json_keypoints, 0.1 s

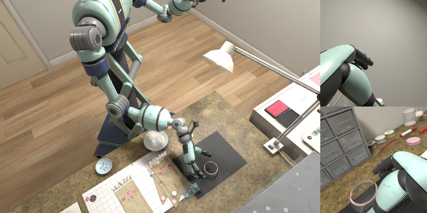R 587 -483 77, 76 -13 -63, -16 -99 2, 92, tips 15 -7 125, 21 100 126, 4 101 126, -12 101 122. L 511 44 556, 6 -100 5, -92 -8 -39, 96, tips 15 12 123, 21 -106 124, 4 -106 125, -13 -107 122. Camera 556 -892 1044, -20 58 -79, 97 21 -9
{"right": {"points": [496.1, -467.3, 152.9, 596.2, -428.0, 75.5, 578.7, -539.0, 78.1], "thumb": [15.2, -6.9, 124.5], "index": [21.2, 100.0, 125.5], "middle": [4.0, 101.1, 125.6], "ring": [-12.5, 100.7, 122.0]}, "left": {"points": [503.6, 163.6, 549.9, 458.1, 39.5, 533.1, 564.5, 48.5, 578.2], "thumb": [15.0, 12.0, 123.1], "index": [21.1, -105.6, 124.2], "middle": [4.0, -106.2, 125.3], "ring": [-12.6, -106.9, 121.5]}}

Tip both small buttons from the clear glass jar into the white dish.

{"right": {"points": [461.8, -466.9, 185.9, 562.0, -427.5, 108.6, 544.6, -538.5, 111.2], "thumb": [15.3, -6.7, 124.6], "index": [21.2, 100.9, 125.6], "middle": [3.9, 100.9, 125.6], "ring": [-12.4, 100.9, 122.0]}, "left": {"points": [503.0, 163.4, 550.3, 457.4, 39.3, 533.4, 563.9, 48.3, 578.6]}}
